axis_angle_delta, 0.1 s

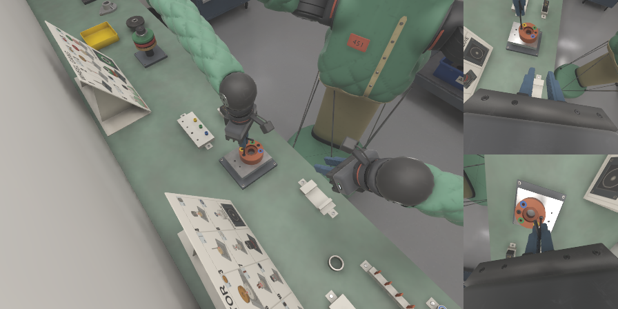R 620 -216 145, 0 3 -100, 100 9 0, 4. L 622 20 209, -28 -65 -71, -91 40 0, 25. Base. Camera 1000 23 809, -42 -32 -85, -51 86 -7

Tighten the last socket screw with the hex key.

right position: 0.0 0.0 -0.1; rotation: 0.00 0.00 1.00 27.1; gripper: 0.0
left position: 0.0 0.0 0.0; rotation: -0.99 0.13 -0.02 0.1
base: 0.0 0.0 0.0
